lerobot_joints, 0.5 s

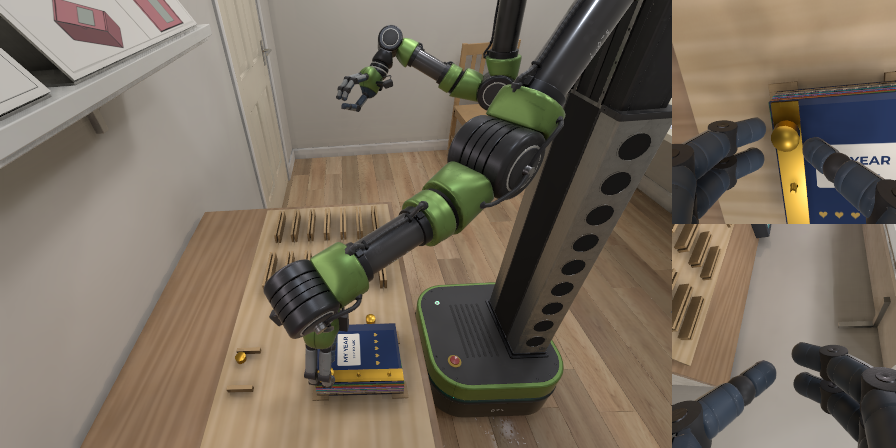R joints 23 -10 127 35 -99 -56, 500 -192 1127, 70 68 -21, 15 15 98, 11, tips 0 -14 145, 12 14 147, -12 14 147. L joints 32 34 48 23 -105 47, 561 485 890, 2 13 -99, -22 -97 -13, 25, tips 0 22 146, 12 -21 147, -12 -21 146. Torso joints 754. Base. Camera 505 800 1452, 4 -79 -62, -100 0 -7
{"right_j1.pos": 22.8, "right_j2.pos": -9.8, "right_j3.pos": 127.2, "right_j4.pos": 34.9, "right_j5.pos": -98.6, "right_j6.pos": -55.8, "right_grip.pos": 9, "right_thumb_x.pos": 0.0, "right_thumb_y.pos": -14.1, "right_thumb_z.pos": 145.0, "right_index_x.pos": 11.5, "right_index_y.pos": 14.1, "right_index_z.pos": 147.1, "right_middle_x.pos": -11.5, "right_middle_y.pos": 13.5, "right_middle_z.pos": 146.7, "left_j1.pos": 31.7, "left_j2.pos": 34.0, "left_j3.pos": 48.1, "left_j4.pos": 22.9, "left_j5.pos": -105.0, "left_j6.pos": 46.9, "left_grip.pos": 20, "left_thumb_x.pos": 0.0, "left_thumb_y.pos": 21.7, "left_thumb_z.pos": 145.7, "left_index_x.pos": 11.5, "left_index_y.pos": -20.9, "left_index_z.pos": 146.9, "left_middle_x.pos": -11.5, "left_middle_y.pos": -20.7, "left_middle_z.pos": 146.4, "t1.pos": 754.3, "forward.pos": 0.0, "left.pos": 0.0, "turn_left.pos": 0.0}

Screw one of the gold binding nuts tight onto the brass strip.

{"right_j1.pos": 22.8, "right_j2.pos": -9.7, "right_j3.pos": 127.1, "right_j4.pos": 34.8, "right_j5.pos": -98.6, "right_j6.pos": -55.8, "right_grip.pos": 9, "right_thumb_x.pos": 0.0, "right_thumb_y.pos": -14.2, "right_thumb_z.pos": 145.0, "right_index_x.pos": 11.5, "right_index_y.pos": 13.9, "right_index_z.pos": 147.1, "right_middle_x.pos": -11.5, "right_middle_y.pos": 13.0, "right_middle_z.pos": 147.0, "left_j1.pos": 32.6, "left_j2.pos": 23.9, "left_j3.pos": 64.3, "left_j4.pos": 29.6, "left_j5.pos": -72.7, "left_j6.pos": 114.9, "left_grip.pos": 20, "left_thumb_x.pos": 0.0, "left_thumb_y.pos": 22.4, "left_thumb_z.pos": 145.5, "left_index_x.pos": 11.5, "left_index_y.pos": -21.6, "left_index_z.pos": 146.4, "left_middle_x.pos": -11.5, "left_middle_y.pos": -21.2, "left_middle_z.pos": 146.4, "t1.pos": 754.3, "forward.pos": 0.0, "left.pos": -0.1, "turn_left.pos": 0.0}
